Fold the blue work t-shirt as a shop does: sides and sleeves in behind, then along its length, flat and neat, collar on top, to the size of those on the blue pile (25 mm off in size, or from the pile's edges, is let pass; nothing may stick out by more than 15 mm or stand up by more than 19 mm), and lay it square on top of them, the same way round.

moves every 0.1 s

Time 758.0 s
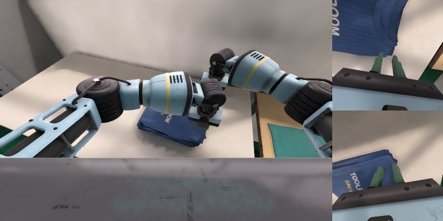C552 R556622368501600502594499465034e597561303 L539622320507600503594495465033e459561307 E500552

R491474497 L487474501
R491475497501500500500 L487476501499500501500
R495485498 L492485501
R498496499
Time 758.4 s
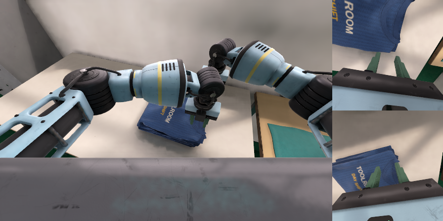C552 R553614367502600504594500465040e598557303 L534613320506600502594495465040e454555309 E500552

hold
hold
R500500500
hold
R499506500500500500486 L499506500500500501486
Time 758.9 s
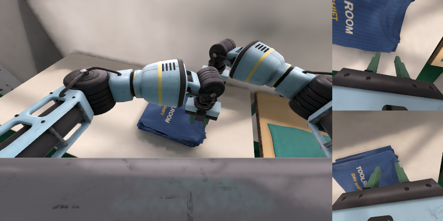C552 R553614367502600503594500465040e597557303 L534613320506600502594495465040e454555309 E500552

R498517500499500500500 L498517500
R498525499498500501479 L497525500500500500479
R497526499 L496527500501500499500
R498526499499500500486 L497526500501500499486
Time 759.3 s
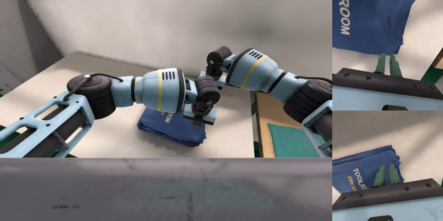C552 R552623367501600501594500465014e596561303 L533622320505600502594496465014e453560308 E500552

R497526499499500500500 L497527500
R498524498499500501500 L498524500500500499500
R499519499 L499519500
R500516500500500500500 L500515500
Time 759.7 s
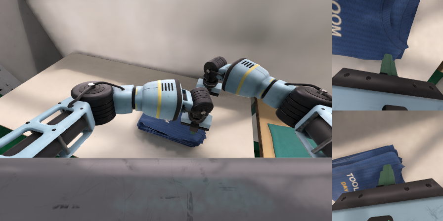C552 R551632366500600500594500465000e593566303 L532632320506600503594495465000e453565307 E500552

R500515500 L500515499
R500515500 L500515500
R500515500 L500515500
R500511500 L500511500
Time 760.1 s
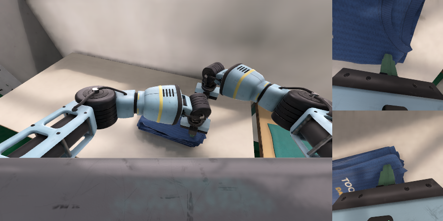C552 R551639367500600500594500465000e591569303 L532639320506600503594495465000e454568306 E500552

R500506500 L500505500
hold
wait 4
R501501500
hold
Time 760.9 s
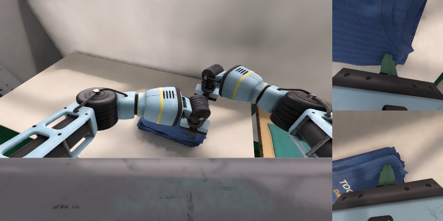C552 R551640367500600500594500465000e591569302 L532640320506600503594495465000e454569306 E500552

hold
hold
L500501500
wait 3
R500502500 L500501500
hold
R500501500
hold
L500501500
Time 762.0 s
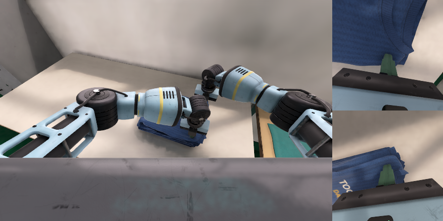C552 R551640367500600500594500465000e591570302 L532640320506600503594495465000e454569306 E500552

hold
R501501501 L501501500
R502501502 L503501500
R503501503 L505501499
R504501503 L506501499
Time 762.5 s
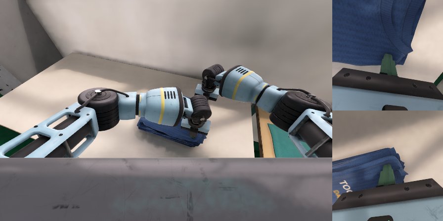C552 R552641367500600500594500466000e591570303 L534640320506600503594495465000e455569306 E500552

R504501503 L507501500
R504501503 L507500500
R504501504 L507500499
R504501504 L506501499
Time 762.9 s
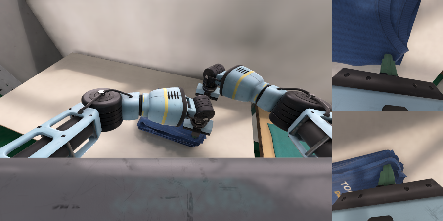C552 R553641368500600500594500466000e591569303 L536640320506600503594495465000e457569305 E500552

R504501503 L506501500
R504501503 L506500500
R504501504 L506500499
R504501504 L506501500
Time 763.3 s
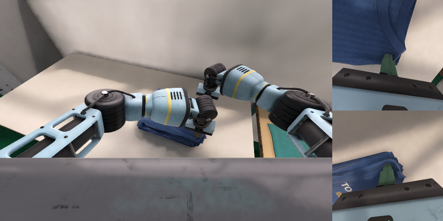C552 R554641369500600500594500465000e590569303 L538640319506600503594495465000e460569304 E500552

R503501503 L505501500
hold
hold
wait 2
R502493501 L501493500
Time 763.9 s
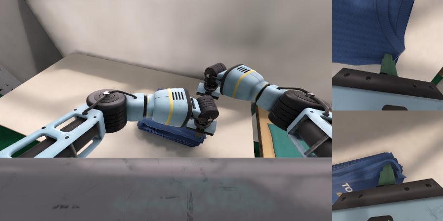C552 R554641370500600500594500465000e590569303 L539640319506600503594495465000e461569304 E500552

R502484502 L502485499
R502479502 L502480500
R500479500500500500523 L501480500500499500523
R498477498 L497477500
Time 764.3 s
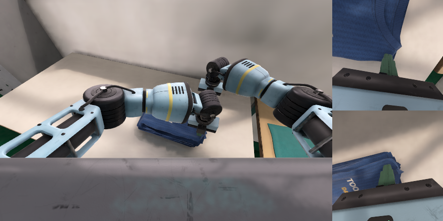C552 R555633370500600500594500465000e592566303 L540633319506600503594495466006e460565305 E500552

R496473497501500499540 L493473501500500500540
R496471496502500499535 L491471502
R496472495501500499540 L491472502499500501535
R496472496501500500529 L491471501499500502500
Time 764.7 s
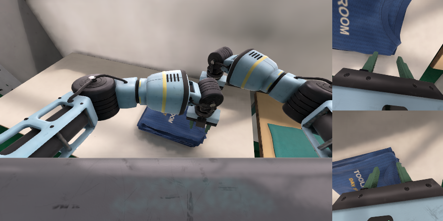C552 R553621368501600502594499465055e596560303 L536621320506600503594495466061e456559308 E500552

R496473496501500500500 L491474502
R497483497 L495484501
L498495500
hold
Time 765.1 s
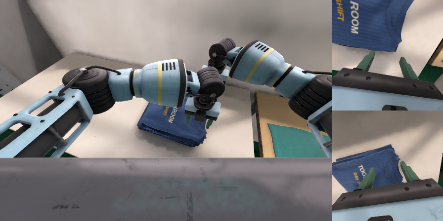C552 R552613367502600503594500465070e597557303 L534613320505600502594496466070e454555309 E500552

hold
R501507501500500500486 L502507500500500500486
R502514502499500500472 L503514499500501500472
R503517502 L504517498
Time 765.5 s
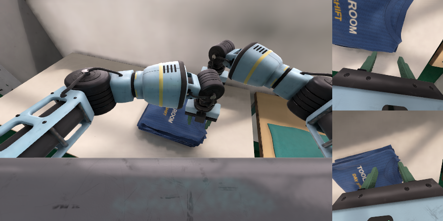C552 R553615368502600503594500465057e596559303 L534615320505600502594496466059e455556309 E500552

R502515502500500501478 L504516499500500500477
R502516501499500501500 L504516499
R503517501499500501486 L504516499500500499485
R502516502 L503516499
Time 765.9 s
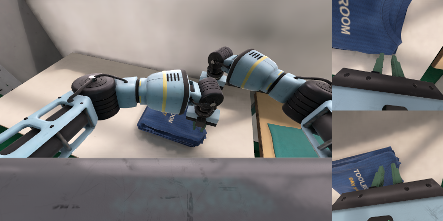C552 R554623368500600501594500465015e595562303 L536623319505600502594496465014e457560308 E500552

R502516502499500500486 L503516498501500499486
R502516502 L504516498
R502516502 L504516499
R502516501 L502516500
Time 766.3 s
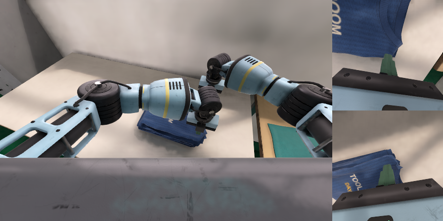C552 R555630369500600500594500465000e593565303 L538630319506600503594495465000e458563306 E500552

R501515500 L501515500
R500514500 L500515500
R500515500 L500514500
R500515500 L500514500
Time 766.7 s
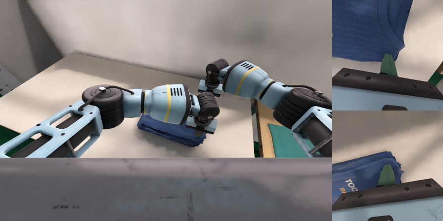C552 R555636369500600500594500465000e592567303 L538636319506600503594495465000e459567305 E500552

R500514500 L500514500
R500508500 L500509500
R500503500
hold
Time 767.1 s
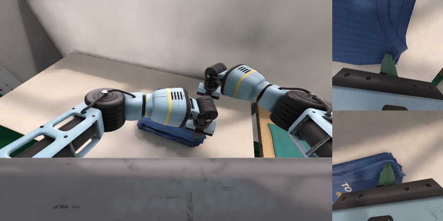C552 R555640369500600501594500465000e591569303 L538640319506600503594495465000e460568305 E500552

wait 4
R500501500
L500501500
hold
hold
R500501500
hold
hold
R500501501 L501500500
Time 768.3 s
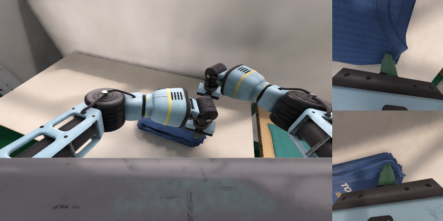C552 R555640369500600501594500465000e591569303 L538640319506600503594495465000e460568305 E500552

R502501502 L503501500
R503501503 L505501499
R503501503 L505501499
R503501503 L505500500
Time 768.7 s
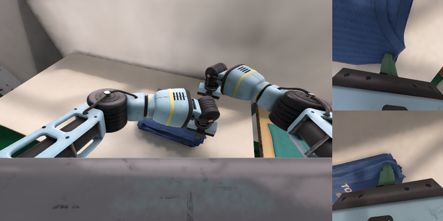C552 R556641370500600500594500465000e590569303 L540640319506600503594495465000e461569304 E500552

R504501504500500500500 L505500500
R504501504 L506501499
R504501504 L506501499
R503500503
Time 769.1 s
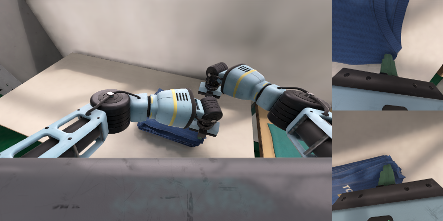C552 R557641371500600500594500466000e589569303 L542640318506600503594495465000e464569303 E500552

L502500500
hold
hold
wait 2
R501493501 L500493500500500499500
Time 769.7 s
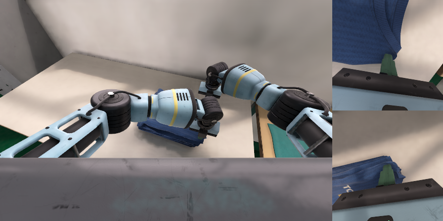C552 R557640372500600500594500466000e589569303 L542640318506600503594495465000e464568303 E500552

R501484500 L500485500499499499500
R500480500 L500481501
R499480499499500500523 L500480500500500500523
R497477497500500500500 L495477501
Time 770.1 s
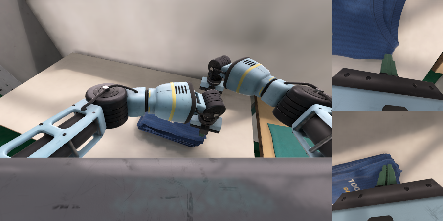C552 R557633371500600500594500465002e591566304 L542633318507600503594494466000e462565305 E500552

R494473495501500499540 L490473503500500501540
R492472493501500499530 L488472503499500501535
R492471493501500500539 L488471502499500501540
R493471493501500500500 L487471503499500501529
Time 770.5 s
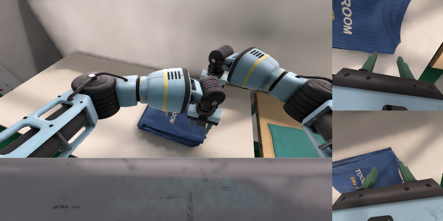C552 R554621369501600502594500466060e596561303 L537621319506600502594495466055e457558308 E500552

R493474494501500499500 L489473503
R496484496 L493484502500500501500
R498495499500500500500
L500501500
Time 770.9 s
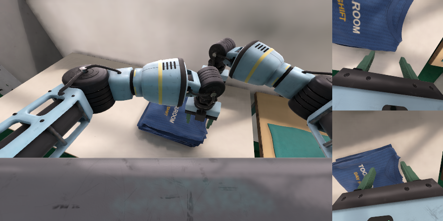C552 R552613367502600503594500465070e597557303 L534613320505600502594496466070e454554309 E500552

hold
R500498500500500500495 L499498501500500500495
R497489499 L498490502500500501500
R494480498500500500495 L496480504499500502493
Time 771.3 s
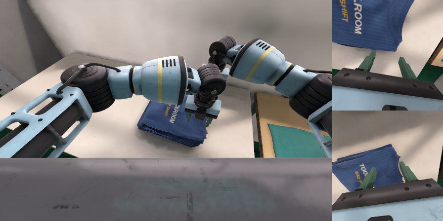C552 R552610367502600503594500465060e597557303 L534610321504600502594497466060e454553309 E500552

R492476498 L496475505
R492476498500500500495 L496475506499500501495
R492476498 L495476506499500502500
R493476498499500500495 L495476505499500502495
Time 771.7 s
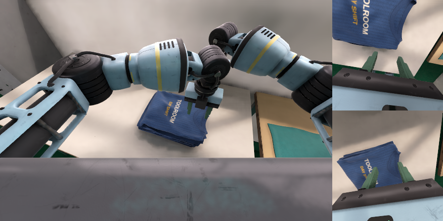C552 R548600366502600504594500465050e596552304 L531599323501600500594499466050e454547310 E500552

R493475498 L496476505
R494477498 L496477505500500501500
R496486498 L497485503
hold
